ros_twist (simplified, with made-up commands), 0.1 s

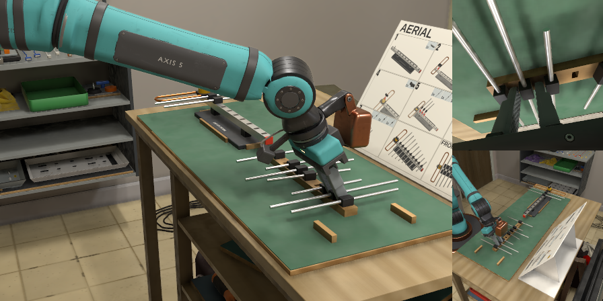R 748 -251 42, 44 -2 -90, 5 100 0, 21. Base. Camera 145 -1099 502, 39 85 -35, 91 -42 -3

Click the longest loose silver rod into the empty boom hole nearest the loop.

twist: {linear: {x: -0.001, y: 0.002, z: 0.004}, angular: {x: 0.02, y: -0.08, z: 0.00}}
gripper: {position: 0.000}
cmd_vel: {linear: {x: 0.000, y: 0.000}, angular: {z: 0.00}}
